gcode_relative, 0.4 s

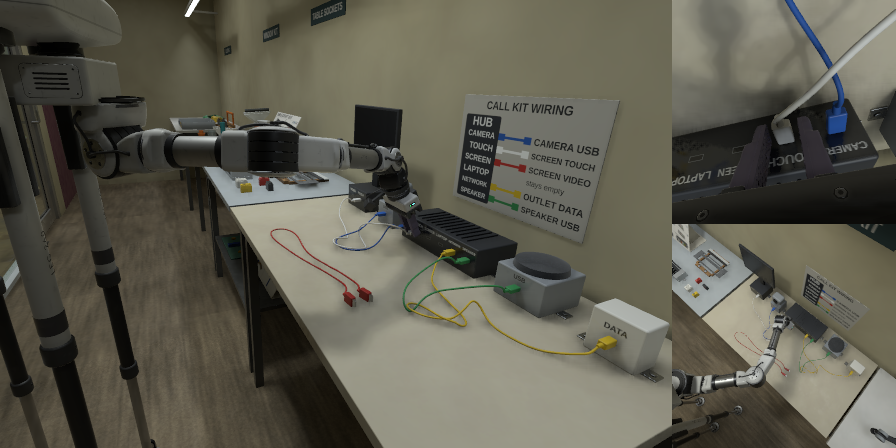R 945 27 49, 44 8 -90, -18 98 0, 28. Base. Camera 488 -894 425, 23 91 -34, 97 -24 2

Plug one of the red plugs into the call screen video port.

G91 G1 X-8.3 Y-1.7 Z15.8 A-0.7 B-0.1 C-1.5 S27.8
